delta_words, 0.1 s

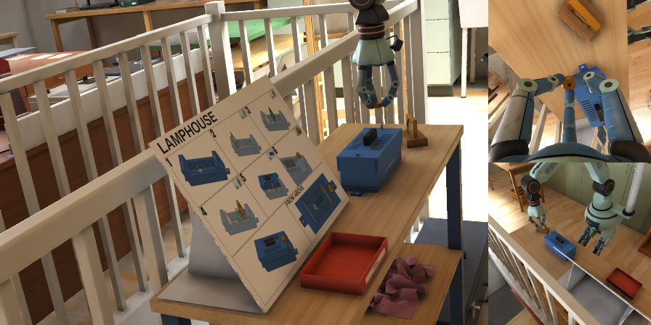R 260 396 1463, 0 100 -1, 16 -1 -99, 19, tips 0 -18 146, 15 8 146, -16 9 146. Base. Camera 521, -4 33 94, 99 13 0

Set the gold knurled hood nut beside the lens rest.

R right 2 down 12 away 22 cw 14 close 15t500510495i488493493m511493494
